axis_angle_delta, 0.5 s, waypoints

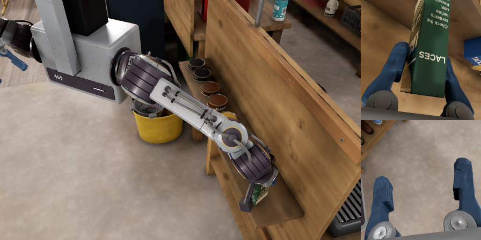R 244 -66 269, 7 69 -72, 99 1 11, 72. L 162 628 104, -53 17 -83, -31 -95 0, 27. Base. Camera 676 635 738, -66 -31 -68, -42 91 0

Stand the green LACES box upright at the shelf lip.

right position: 0.0 0.0 0.0
left position: 0.0 -0.1 0.0; rotation: 0.00 0.00 1.00 24.4; gripper: 1.9
